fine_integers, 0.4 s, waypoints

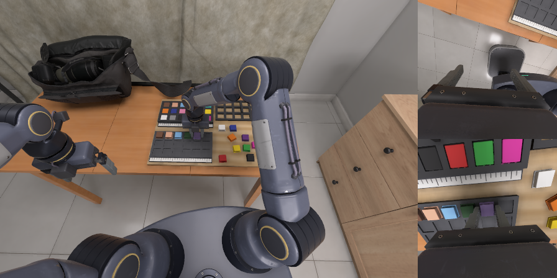R 520 -39 39, 0 0 -100, -19 -98 0, 35. L 288 278 252, 0 0 -100, 0 -100 0, 110. Base. Camera 42 -11 717, 54 -10 -83, -17 -99 0
51967,-3908,3897,31268,-3011,-16,3488,28783,27781,25212,31415,1,-33,11000,0,0,0

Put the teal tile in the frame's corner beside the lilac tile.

50178,-9060,6434,31372,-1487,-8,3988,28776,27792,25212,31417,1,-37,11000,-5,-2,2
